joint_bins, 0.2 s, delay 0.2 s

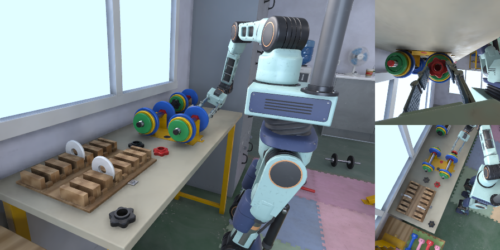R joints 60 80 -3 67 38 95 -3, 346 -257 70, 17 91 -39, -94 3 -33, 52. Torso joints 441. Base. Camera 25 828 377, 33 -89 -31, -93 -36 5

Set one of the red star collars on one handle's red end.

127 125 129 136 130 123 127 65 128 128 128 128
